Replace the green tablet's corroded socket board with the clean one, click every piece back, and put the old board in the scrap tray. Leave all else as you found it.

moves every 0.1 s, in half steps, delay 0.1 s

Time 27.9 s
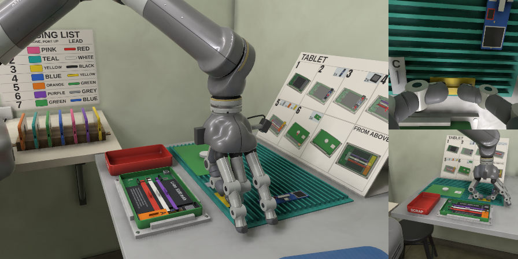C519 R512584400502600495538495408010t500482658i530612667m500515661r470613666e436472452

Rt500502499m500497498r500501499
Rt500501500i500499500m500499500r500505496
R500496500500502502500t500499500i500499501m500501500r500505496
R500484500500506502500t500497500i500499501m500502500r500505496
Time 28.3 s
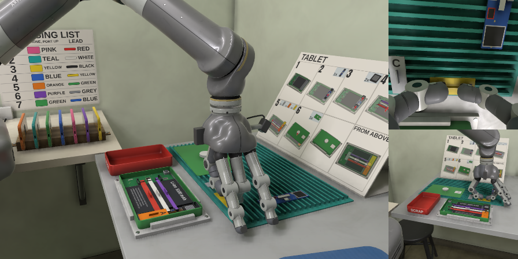C519 R512584400502600495538495408010t500482658i530614665m500515661r470611668e436472452

R498474498500512500500t500496500m500504500
R488464494502530500500t500497500i500504497
R474462486502550500500t500499500i500508494r500505496
R458466478502564500500i500509493m500501499r500512490
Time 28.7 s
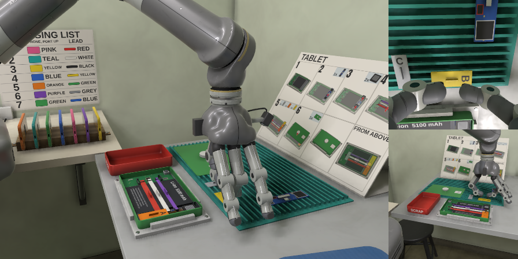C519 R511579400501600495526495404016t500479658i530613666m500518661r470612668e434471452

R444472471502572500500i500507494r500511491
R436482467504578500500i500505496r500510491e486500522
R434490465504578500500r500507494
R434494465502578500500r500505496
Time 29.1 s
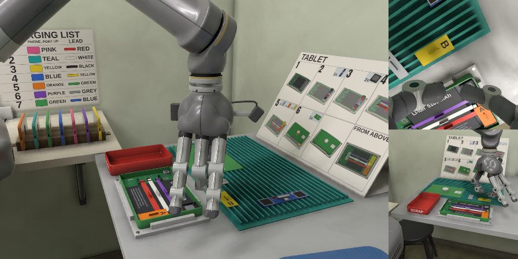C519 R500573394500600497472497404017t500479658i530623658m500519660r470618663e430469456

R432496465502576500500r500505496
R434500465502574500500r500505496
R440500467502570500500
R452500475500556500500
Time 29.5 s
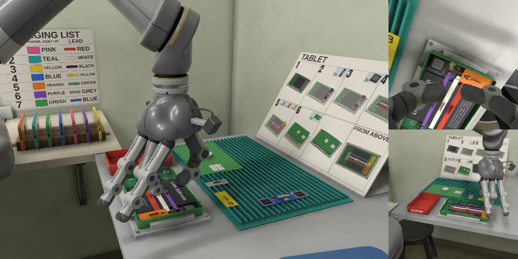C519 R485572386500600499423500436017t500479658i530625657m500519660r470623659e428470461

R468500484500536502500
R484502494500518502500
hold
R500500500
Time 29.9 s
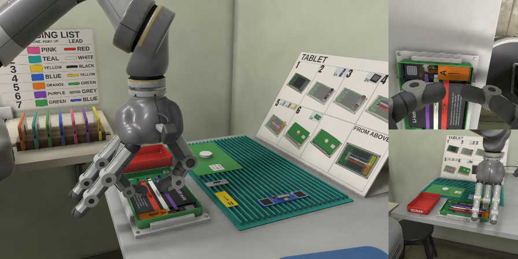C519 R477572382500600500407500463017t500479658i530625657m500519660r470625657e429473463

hold
R500502500
R500516500
R498532500
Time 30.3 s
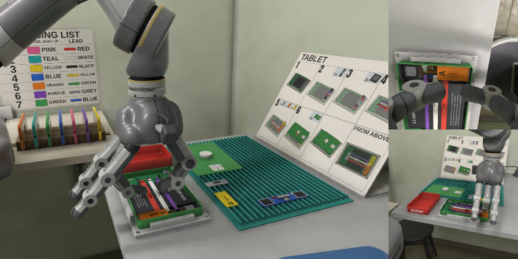C519 R477572382500600500407500463017t500479658i530625657m500519660r470625657e429473463

R498538498e518520502
R500534500e516520502
R500528500e512516500
R500518500e506510500
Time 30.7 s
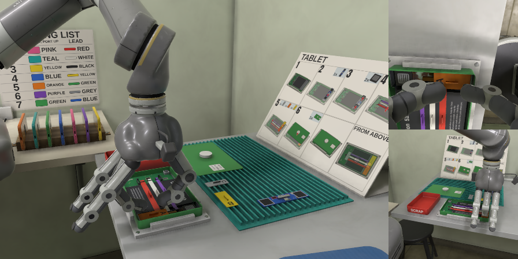C519 R477579382500600500407500463017t500479658i530625657m500519660r470625657e433477464

R500508500e504504500
Re502500500
hold
hold
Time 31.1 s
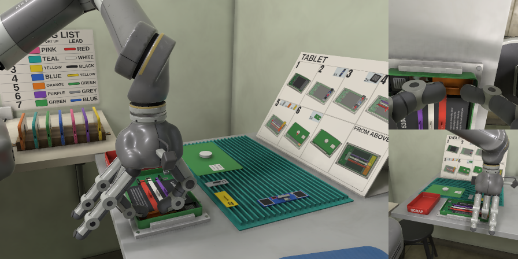C519 R477582382500600500407500463017t500479658i530625657m500519660r470625657e434478464

Rt500505499m500496500
Rm500495500
hold
Rt500499500m500495500
Rt500503498m500494497r500499501
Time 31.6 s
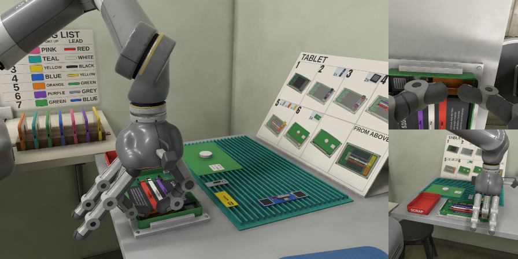C519 R477582382500600500407500463011t500481658i530625657m500515660r470625657e434478464

Rt500513492i500497503m500479487r500495504
Rt500522485i500493506m500468475r500493506
Rt500525483i500491508m500464471r500493506
Rt500526483i500492507m500463470r500492506
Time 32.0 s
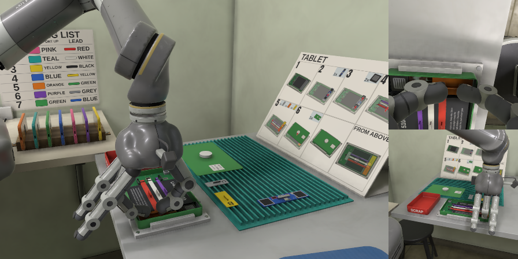C519 R477582382500600500407500463010t500481658i530622660m500514660r470621660e434478464

Rt500526482i500492506r500492506
Ri500492505m500462469r500492506
R498498500i500494504r500492505
R498496500i500493504r500492505
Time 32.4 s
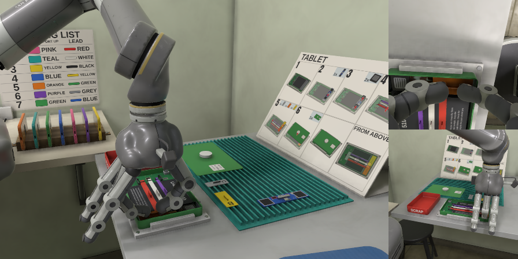C519 R477582382500600500407500463010t500482659i530611668m500515661r470612667e433478464

R500492500i500492505m500462468r500492505
R500490500r500492504
R500486500i500494503
R500482500
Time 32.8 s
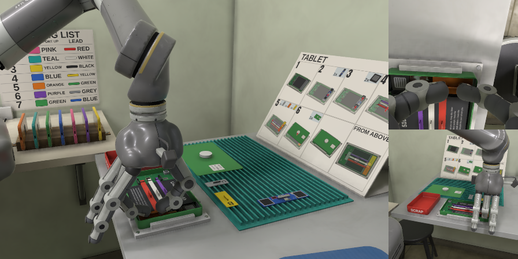C519 R477581382500600500407500463009t500482659i530603673m500514662r470603673e433477464

R500486502r500495502
R500490500i500497501
R500488500
R500488500i500496501m500462467r500498501
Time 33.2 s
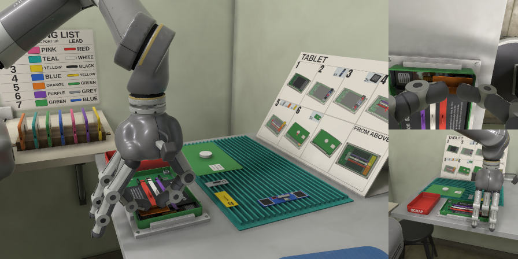C519 R477578382500600500407500463009t500482660i530599675m500514662r470596675e432476464

R500492500
hold
hold
hold
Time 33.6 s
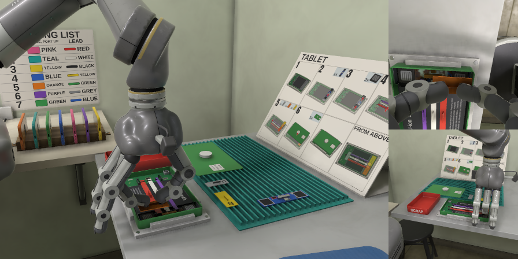C519 R477576382500600500407500462009t500482660i530595676m500514662r470595676e431475464

R510494506500488500500t500523483i500498501m500466472r500498501
R522488512500476500500t500520485i500495502m500470476r500495502
R540488522500458502500t500517488i500493503m500474481r500492503
R556492533500444502500t500514491i500492503m500479485r500491503
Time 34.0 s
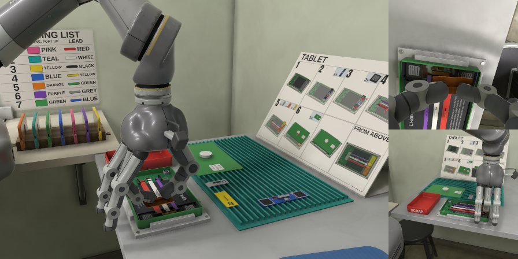C519 R481575384500600500413499451009t500482660i530592677m500514662r470592677e430474463

R570496541498430502500t500510493i500492503m500484489r500491503
R579498547498420500500t500507495m500490493r500495502
R583502549498418500500t500505496i500501500m500493495r500502499e510500484
R581504547498420500500t500504497i500507498m500494496r500508497e514506484
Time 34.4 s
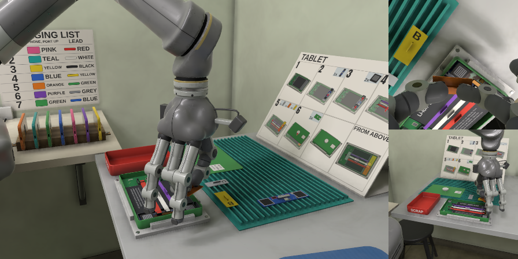C519 R497574393499600498453498412009t500481659i530584680m500514661r470583681e430471459

R575510545498424500500i500511496m500495497r500512495e516508482
R570512541498430498500t500503498i500513494r500514494e518508482
R560518535500438498500i500513494r500514494e518510486
R548522531500448498500i500513494m500496498r500512494e518512488
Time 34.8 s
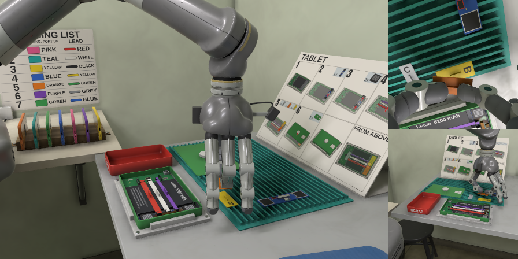C519 R513576403500600496508496400010t500481659i530596676m500515661r470596675e434473456

R532528518498458498500i500511494r500510495
R520528512498466498500i500508495r500508495
R510526504500482498500i500506496r500507496
R502520502t500502499i500505497r500505497
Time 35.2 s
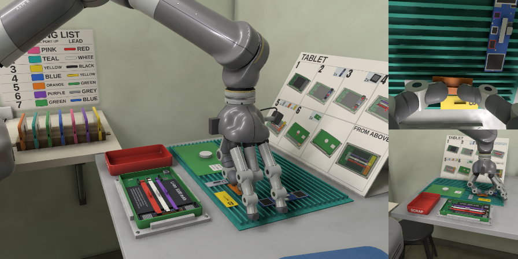C519 R520582407502600495537495407010t500481659i530608669m500515661r470608669e438476454

R498510500500500500500i500504497r500504497
Ri500503498
Rr500502498
Ri500502499r500502499
Rm500497498
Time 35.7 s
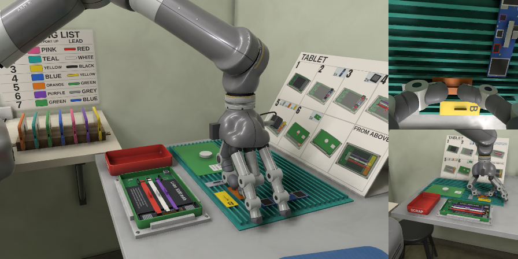C519 R520584407502600495538495408010t500481659i530614665m500515661r470613665e438476453

Rt500501500i500499500m500499500r500499500
R500496500t500499500m500501500r500498501
R498482500t500497500m500502500
R494468498t500496500m500504500
R472460496502500500500i500505497m500505500r500505497
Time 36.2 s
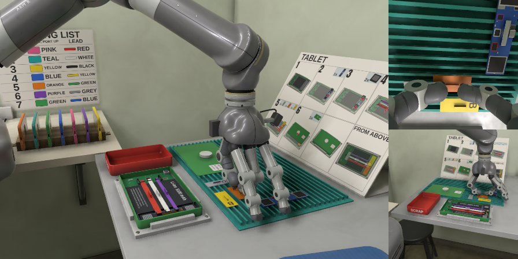C519 R519582407502600495538495408012t500480659i530613666m500516661r470613666e438476453

R448458493t500498499i500507495r500508494
R422464491504500502500i500508495m500502499r500509494
R404474487i500507495r500507495
R396486485502500502500i500505496r500505496
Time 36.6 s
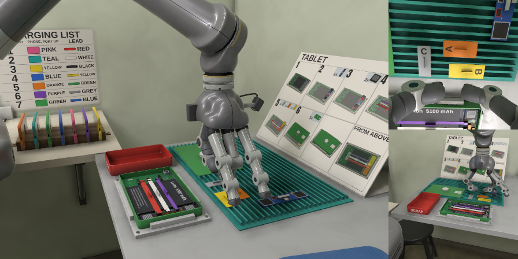C519 R506573405502600497538497407019t500478658i530621660m500520660r470621660e429466453

R396494487502500502500
R396498487502500504500i500501499e438456489
R402502487502500504500i500503497r500502498e442462487
R424504489502500502500e456470486
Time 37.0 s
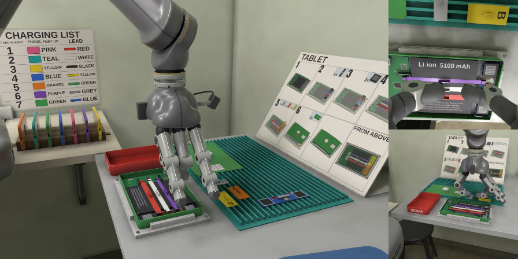C519 R483572402501600499538499407019t500478658i530622659m500520660r470623659e414453450

R448502493502500502500
R474502498r500503497
hold
hold
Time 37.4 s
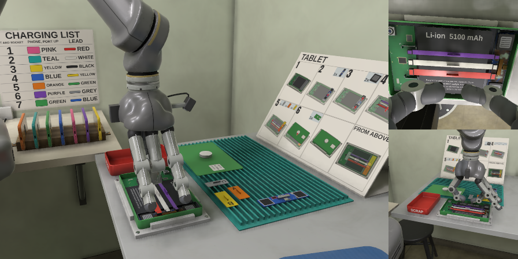C519 R473573401501600500538500407019t500478658i530622659m500520660r470622659e406448447

hold
R500514498
R500530498
R500536498
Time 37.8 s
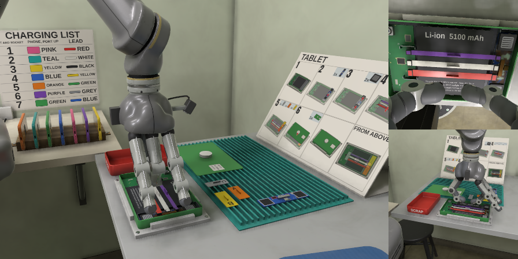C519 R474575401500600500538500407019t500478658i530622659m500520660r470622659e407449448

R500532500
R500522500
R500516500
R500508500
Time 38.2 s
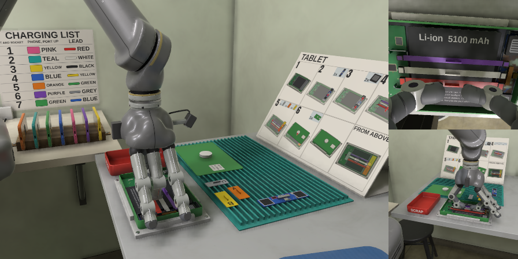C519 R474581401500600500538500407019t500478658i530622659m500520660r470622659e412451448

hold
hold
Rt500504500i500502498m500496500r500502498
Rt500505500m500495500
hold
